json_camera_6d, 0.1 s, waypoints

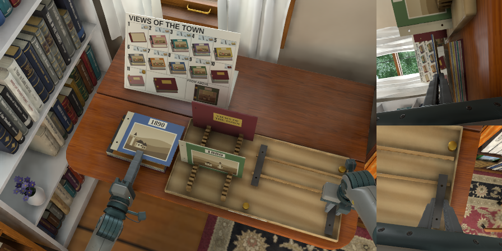R 467 271 1295, 6 44 90, 95 25 -19, 23. L -167 102 1377, 31 -84 45, 4 49 87, 4. Base. Camera 1305, -4 -49 -87
{"right": {"position": [0.467, 0.271, 1.295], "rotation": [0.307, -0.863, 0.401, 0.949, 0.249, -0.191], "gripper": 0.023}, "left": {"position": [-0.167, 0.102, 1.377], "rotation": [0.950, 0.252, -0.183, 0.038, 0.489, 0.872], "gripper": 0.004}, "base": [0.000, 0.000, 0.000]}

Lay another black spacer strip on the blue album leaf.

{"right": {"position": [0.415, 0.230, 1.264], "rotation": [0.298, -0.867, 0.400, 0.953, 0.244, -0.180], "gripper": 0.000}, "left": {"position": [-0.167, 0.102, 1.377], "rotation": [0.947, 0.262, -0.188, 0.039, 0.484, 0.874], "gripper": 0.000}, "base": [0.000, 0.000, -0.001]}
